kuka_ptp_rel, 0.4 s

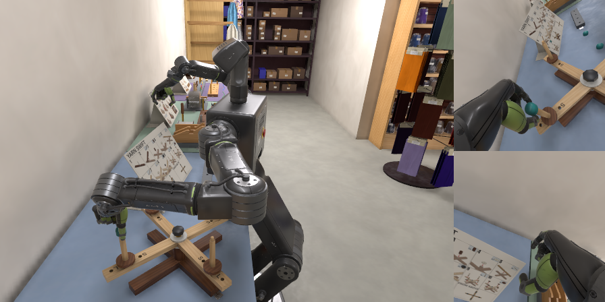R joints 115 65 -90 117 -99 82 -128, 461 -263 375, 1 1 -100, 100 0 1, 39, tips 15 10 115, 15 84 115, 6 43 74, -10 41 66, -21 39 60. L joints 88 123 -88 116 122 -68 -58, 237 466 230, 0 -1 -100, -71 71 -1, 17, tips 16 -25 124, 15 -67 125, 7 -45 62, -10 -43 56, -22 -41 51. Torso joints 461. Base. Camera -213 1007 772, 24 -88 -42, -96 -27 1

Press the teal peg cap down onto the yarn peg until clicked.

R: GRIP(39.1)
L: PTP_REL {A1 0.01, A2 0.05, A3 0.73, A4 -0.07, A5 0.22, A6 -0.62, A7 0.27}
L: GRIP(17.4)
L: SET_thumb({thumb_x -1.1, thumb_y 0.0, thumb_z 0.1})
L: SET_index({index_x 0.0, index_y -1.0, index_z -0.1})
L: SET_middle({middle_x -0.5, middle_y -0.1, middle_z 6.3})
L: SET_ring({ring_x 0.4, ring_y 1.1, ring_z 5.1})
L: SET_little({little_x -0.4, little_y 1.6, little_z 4.6})
